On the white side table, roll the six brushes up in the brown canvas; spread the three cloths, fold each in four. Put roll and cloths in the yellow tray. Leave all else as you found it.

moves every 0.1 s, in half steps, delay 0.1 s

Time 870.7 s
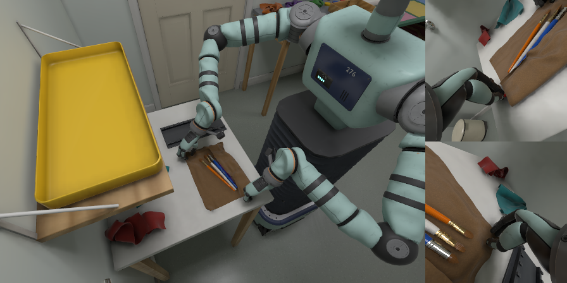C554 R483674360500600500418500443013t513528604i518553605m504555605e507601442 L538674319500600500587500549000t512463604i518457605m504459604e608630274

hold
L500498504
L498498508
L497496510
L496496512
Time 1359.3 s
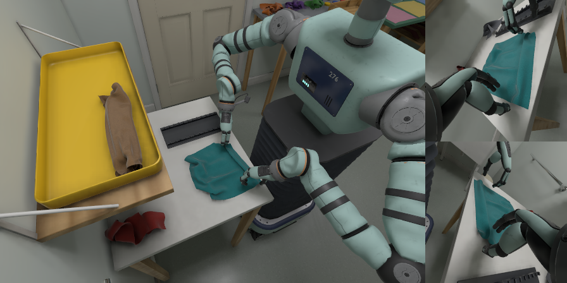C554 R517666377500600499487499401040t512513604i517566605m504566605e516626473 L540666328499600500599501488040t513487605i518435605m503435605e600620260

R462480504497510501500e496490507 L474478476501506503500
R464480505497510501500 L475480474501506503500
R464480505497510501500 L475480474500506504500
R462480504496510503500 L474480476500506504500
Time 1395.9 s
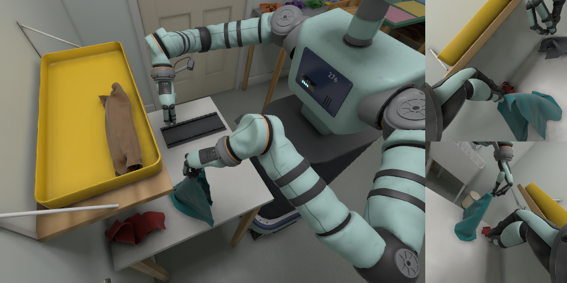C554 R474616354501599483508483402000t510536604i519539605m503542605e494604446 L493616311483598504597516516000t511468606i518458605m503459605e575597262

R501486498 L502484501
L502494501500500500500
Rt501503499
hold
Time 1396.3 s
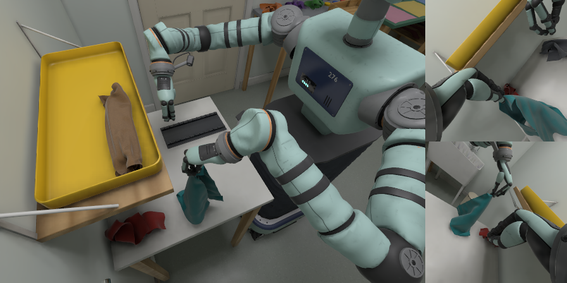C554 R474613353501598482508482402000t510535603i519539605m503542605e494603445 L493613311482598504597518516000t511468606i518458605m503459605e575595262

hold
Rm501499499
hold
hold
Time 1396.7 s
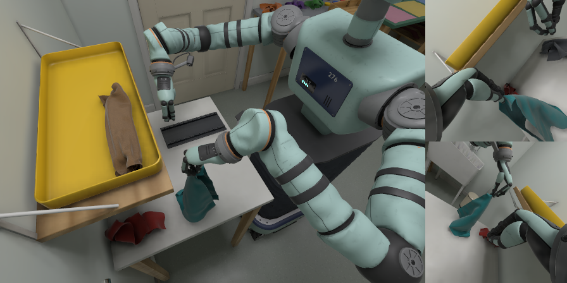C554 R474613353501598482508482402000t510536603i519539605m503542605e494603445 L493613311482598504597517516000t511468606i518458605m503459605e575595262

hold
hold
hold
hold
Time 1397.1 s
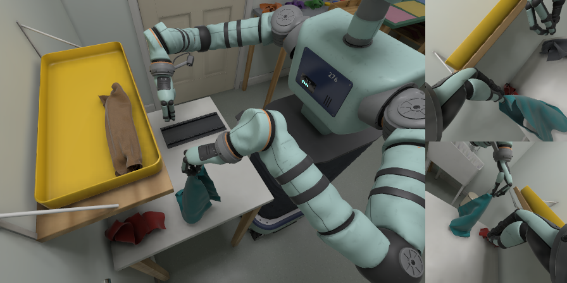C554 R474613353501598482508482402000t511536603i519539605m504542605e494603445 L493613311482598504597517516000t511468606i518458605m503459605e575595262

Rt500502499
Ri501502501
hold
hold
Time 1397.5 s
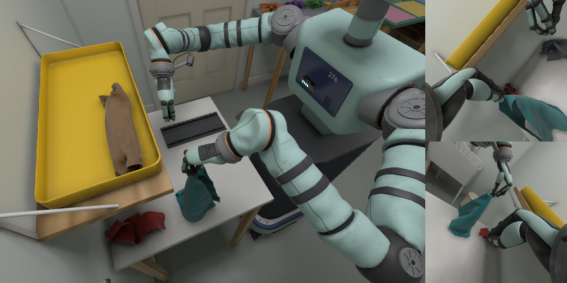C554 R474613353501598482508482402000t510535603i519540605m504542605e494603445 L493613311482598504597517516000t511468606i518458605m503459605e575595262

hold
hold
hold
hold
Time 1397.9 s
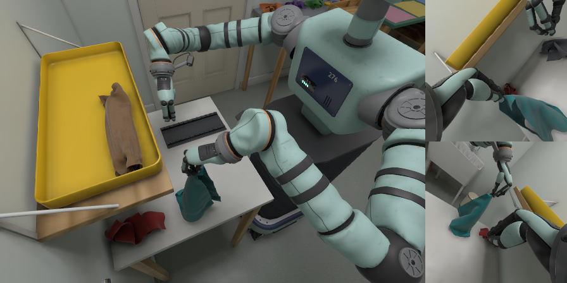C554 R474613353501598482508482402000t511536603i520542605m504542605e494603445 L493613311482598504597517516000t511468606i518458605m503459605e575595262

hold
hold
Ri499499499
hold
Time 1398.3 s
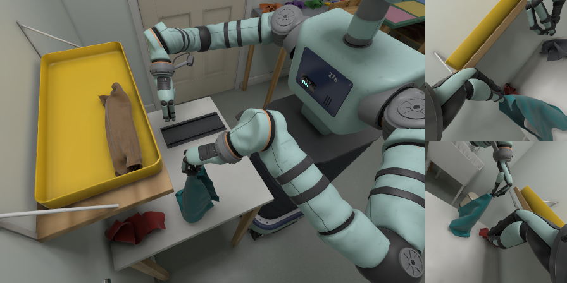C554 R474613353501598482508482402000t511536603i520542605m504542605e494603445 L493613311482598504597517516000t511468606i518458605m503459605e575595262

hold
hold
hold
hold
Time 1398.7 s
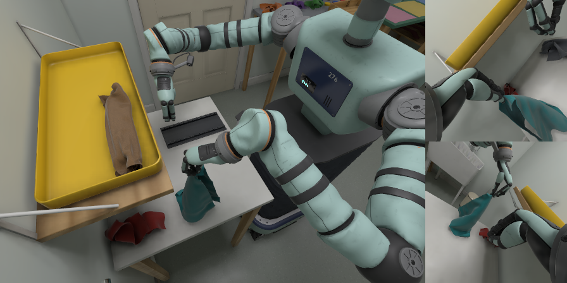C554 R474613353501598482508482402000t511536603i519541605m504542605e494603445 L493613311482598504597517516000t511468606i518458605m503459605e575595262

hold
hold
hold
R504500504499506497500 L502490501500498500500
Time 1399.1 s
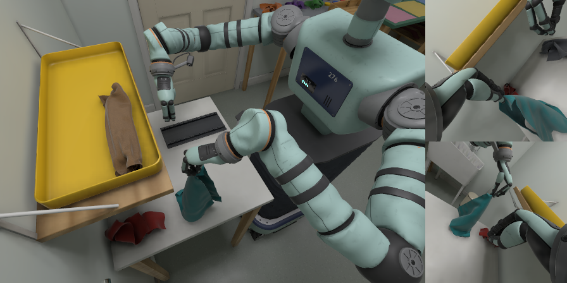C554 R474613353501598482508482402000t511536603i519541605m504542605e494603445 L493613311482598504597517516000t511468606i518458605m503459605e575595262

R508502506497510496500t500496500i501504501m499504501 L504484502499496497500
R509504509494514495500t499485501i501513502m499510501 L503478504499492497500
R508508511493516492500t499478501i501519501m500519501 L503472504499490497500
R510510512494518490500t500481501i499518500m500516500 L503468504497490496500
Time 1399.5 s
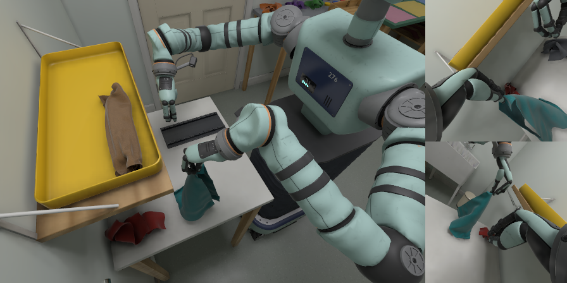C554 R475614354503598480500480402001t511532603i520545606m503546606e495605448 L493610311483599503597516519000t511468606i518458605m503459605e573593262

R513512511492522489500t501489500m500512499 L503468504496488496500
R514512512492524489500i498506499 L503468504497486496500
R514512512490526488500t501499500 L504466506498484495500
R514512512490526488500t501500500 L504466504498484495500
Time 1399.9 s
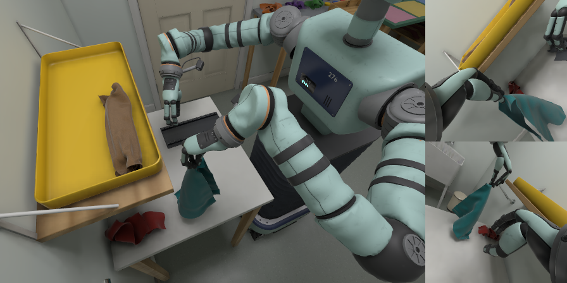C554 R477617356506596474483475405036t511514604i519563606m503562605e497608455 L493604311486599499595514528000t511468606i518458605m503459605e570586264

R514514512490526488500t501501500 L503468504497484496500
R515514510490528488500 L503472504497484496500
R515512510490526488500t501501500i500499500 L503476504500484496500
R513510509490526488500 L501482503500484496500
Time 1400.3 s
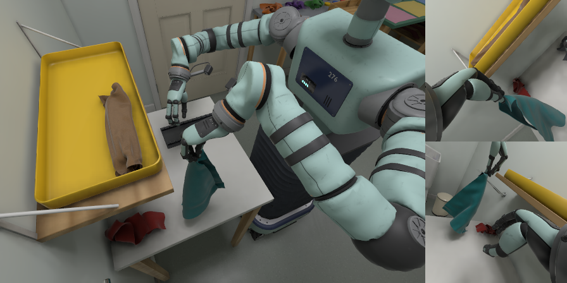C554 R480621358508593465461470413036t512514604i518564605m503563605e501613461 L494598312490599496591511539000t511468606i518458605m503459605e566577267

R513508506490524488500 L501486503499484497500
R513508504492524489500 L501490503501482498500
R513508504492524489500e517532502 L503494504501482498500
R514508503490524488500 L502494501500480500500
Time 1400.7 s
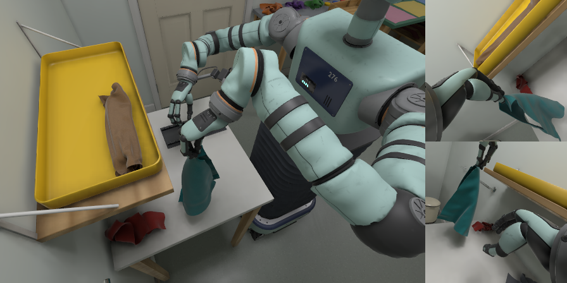C554 R482623360509589456442469425036t512515604i518563605m503563605e505618464 L493595313493600496586508551000t511468606i518458605m503459605e563571270

R517508502490526488500 L502494501500480500500
R517508502490528488500 L503494504501478498500
R516508499490528488500 L501494503501476498500
R517508497491528487500 L501496503503476499500
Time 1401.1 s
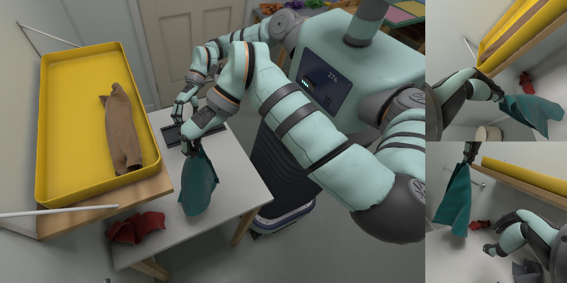C554 R485626360507585448425470441035t512515604i518563605m503563605e510625464 L493595313495600495577507564000t511468606i518458605m503459605e561565273

R519508498491528487500 L502496501503476499500
R520508496490528488500 L502496501501474498500
R518508496490530488500 L501494503501474498500
R518508496491530487500 L501494503503474499500e488484519
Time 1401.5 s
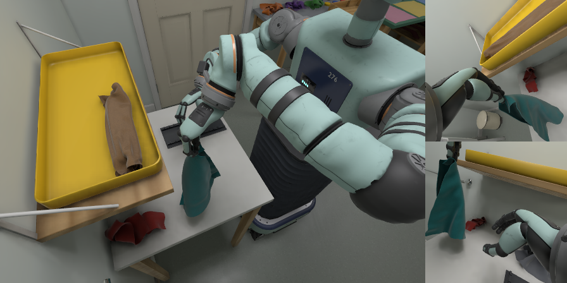C554 R489628359504580440412474460035t512515604i518563605m503563605e514633461 L493595313497600496563505577000t511468606i518459605m503459605e559559278

R521508495491528487500 L503496504503474499500
R519506494490528488500 L504496502500476500500e494470526
R519506494490528488500 L502496501502476501500e498464526
R517506493490526488500 L501496503503476499500e496466530
